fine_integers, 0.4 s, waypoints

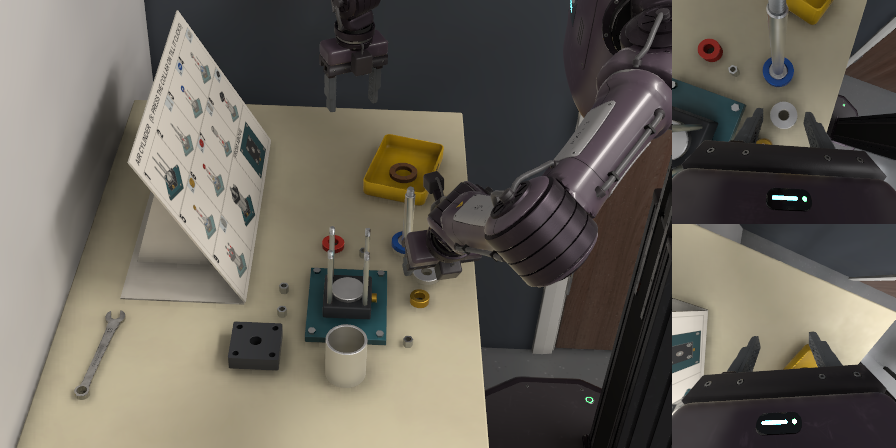R 448 -284 935, 0 0 -100, -91 -43 0, 70. L 314 87 882, 14 -51 -85, -96 -26 0, 59. Base. Camera 424 1305 1995, 2 -76 -65, -100 -4 2
44793,-28375,93471,-26498,16829,-17,7033,31419,8748,88169,21736,-16579,6248,5867,0,0,0

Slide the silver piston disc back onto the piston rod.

44823,-28350,93470,-26501,16831,-15,7033,31655,7957,86769,21692,-16607,6245,5867,38,43,4
